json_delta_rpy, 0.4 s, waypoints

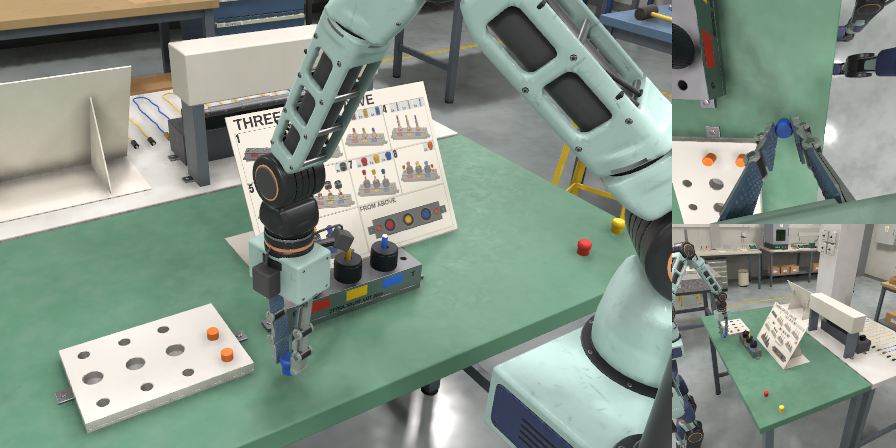R 396 244 52, 1 1 -100, -96 -28 -1, 24. Base. Camera -267 583 695, 74 -46 -50, -52 -86 2

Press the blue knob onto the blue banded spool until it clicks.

{"arm": {"position": {"x": 41.3, "y": -82.2, "z": 54.7}, "rotation": {"roll": -0.3, "pitch": 0.3, "yaw": 24.5}, "grip": 0.00}, "base": {"forward": 0.1, "left": 0.1, "turn_left": 0.0}}
